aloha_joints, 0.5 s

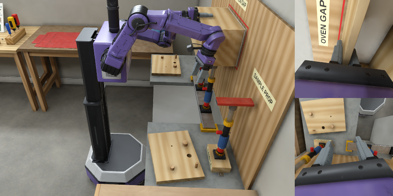R joints 156 9 0 83 21 -106 18, 493 -313 1185, -24 -6 -97, -26 97 0, 59. L joints 72 2 134 106 -155 -114 172, 577 0 1370, 100 2 1, 1 0 -100, 13. Torso joints 787. Base. Camera 283 -1321 1808, -2 80 -60, 100 4 1
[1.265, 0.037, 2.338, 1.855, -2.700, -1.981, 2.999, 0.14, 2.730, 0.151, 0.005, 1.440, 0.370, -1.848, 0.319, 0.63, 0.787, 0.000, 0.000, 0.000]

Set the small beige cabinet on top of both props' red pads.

[1.264, 0.037, 2.338, 1.853, -2.700, -1.980, 2.999, 0.47, 2.728, 0.151, 0.005, 1.438, 0.371, -1.849, 0.320, 0.63, 0.787, 0.000, 0.000, 0.000]
